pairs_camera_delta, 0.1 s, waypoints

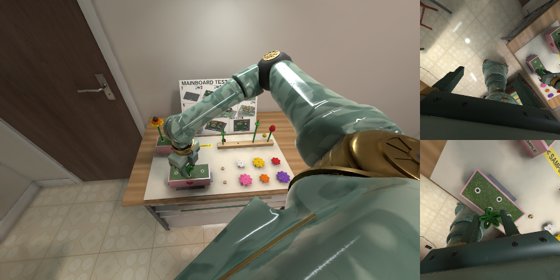R -85 110 567, 0 69 73, 53 -62 58, 45. L -405 41 186, 0 69 73, 76 -48 45, 110. Base. Camera 608, 0 -69 -73

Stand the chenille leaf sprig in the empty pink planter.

R: position x=+0 y=+5 z=+6 rotation rx=+0.0 ry=+0.3 rz=-1.0 grip=-3 | L: position x=+1 y=+0 z=+0 | base forward=+0 left=+0 turn_left=+0.0
